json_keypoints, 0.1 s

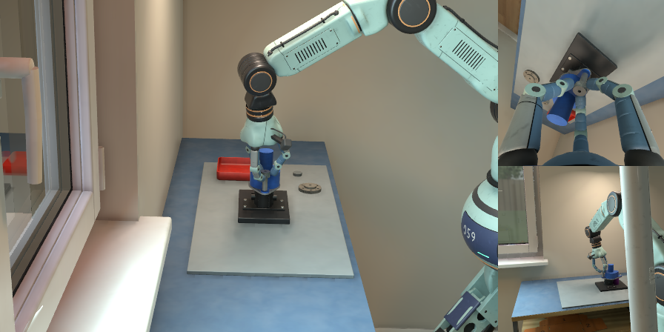R 519 -181 125, -18 -19 -97, 96 -25 -13, 22, tips 0 -21 146, 16 9 146, -16 8 147. Base. Camera 1174 1484 781, -33 -88 -34, -94 34 3
{"arm": {"points": [539.9, -158.2, 240.8, 498.4, -176.1, 127.7, 538.7, -186.5, 122.4], "thumb": [0.0, -20.8, 146.2], "index": [15.9, 9.0, 146.1], "middle": [-15.7, 8.4, 146.6]}, "base": [0.0, 0.0, 0.000]}

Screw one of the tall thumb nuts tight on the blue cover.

{"arm": {"points": [525.0, -149.9, 241.0, 495.9, -186.0, 128.0, 538.7, -174.9, 122.3], "thumb": [0.0, -20.3, 146.2], "index": [15.7, 9.0, 146.2], "middle": [-15.0, 8.2, 146.6]}, "base": [-0.1, 0.1, 0.000]}
